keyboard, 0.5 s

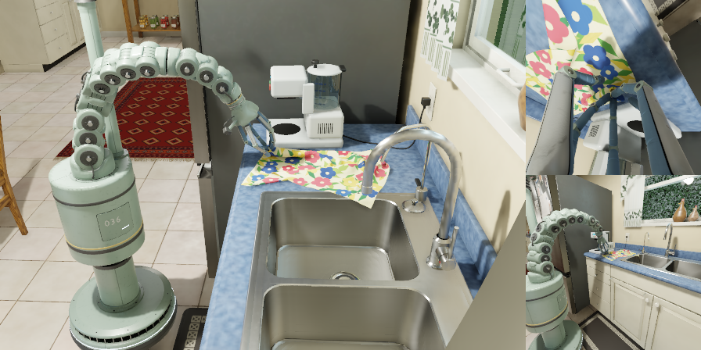R 3 723 1465, 49 86 13, 12 -21 97, 43, tips 0 -37 191, 4 -1 188, 22 30 192, -5 7 191, -8 -3 191. Camera 1707, -1 49 87, 100 2 0

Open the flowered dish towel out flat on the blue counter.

> a42 r1 w37 e6 j1 x15
